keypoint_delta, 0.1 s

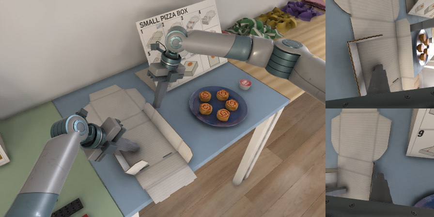R -14 637 657, -25 95 -18, 79 31 53, 0. L -85 665 478, 54 76 36, 63 -65 41, 0. Base. Camera 1421, 1 71 71, 100 -1 0

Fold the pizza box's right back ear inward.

R467518502500501503500501503 L503510501501499500496505496 B500500500
